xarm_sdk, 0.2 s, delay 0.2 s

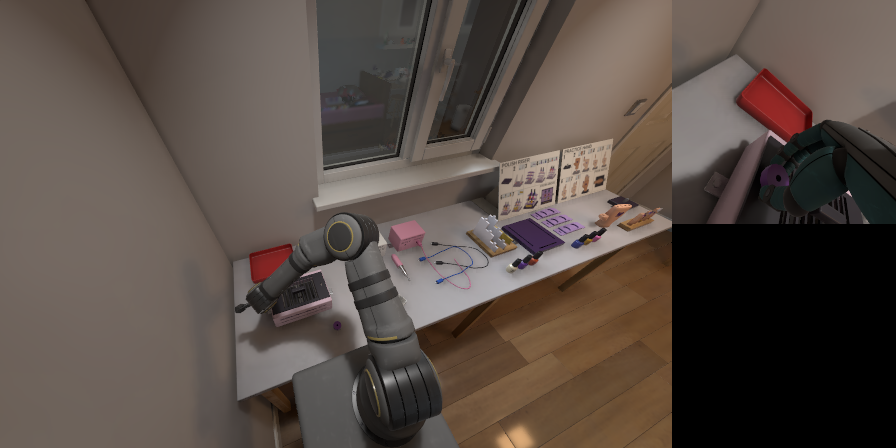R 453 209 90, 0 0 -100, 98 -21 0, 20, tips 14 22 104, 20 54 105, 5 55 105. Base. Camera 16 133 819, 68 -24 -70, -33 -94 0
arm.set_servo_cartesian([452.8, 209.1, 89.9, 180.0, -0.1, 77.7])
arm.set_gripper_position(211)
arm.move_thumb(13.7, 21.7, 104.3)
arm.move_index(20.0, 53.7, 105.1)
arm.move_middle(4.7, 54.9, 104.6)
base.move(0.0, 0.0, 0.0)

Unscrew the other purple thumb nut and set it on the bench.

arm.set_servo_cartesian([452.0, 207.4, 89.9, 180.0, 0.1, 141.0])
arm.set_gripper_position(57)
arm.move_thumb(13.4, 40.9, 99.2)
arm.move_index(19.0, 47.7, 102.5)
arm.move_middle(5.5, 49.1, 102.7)
base.move(0.1, 0.1, 0.0)
